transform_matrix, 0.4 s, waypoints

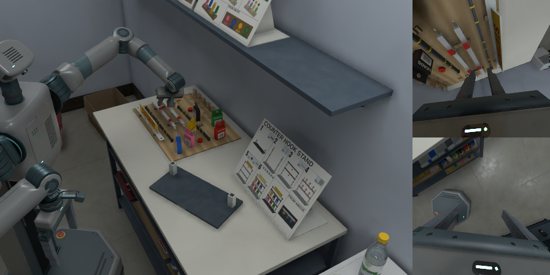R 354 -407 1013, 0 0 -100, 0 -100 0, 128. L 440 605 886, -37 51 -78, -89 -42 15, 36. Base. Camera 876 -1140 1999, -10 80 -60, 99 12 0
right matrix: 1.000 -0.001 -0.002 0.354 -0.001 -1.000 0.000 -0.407 -0.002 0.000 -1.000 1.013; gripper: 0.128
left matrix: 0.251 -0.893 -0.373 0.440 -0.750 -0.423 0.508 0.605 -0.612 0.152 -0.776 0.886; gripper: 0.036
base: 0.000 0.000 0.000

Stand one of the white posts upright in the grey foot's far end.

right matrix: 1.000 -0.001 -0.001 0.354 -0.001 -1.000 -0.001 -0.407 -0.001 0.001 -1.000 1.013
left matrix: 0.416 -0.810 -0.413 0.424 -0.576 -0.586 0.569 0.648 -0.703 0.001 -0.711 0.830
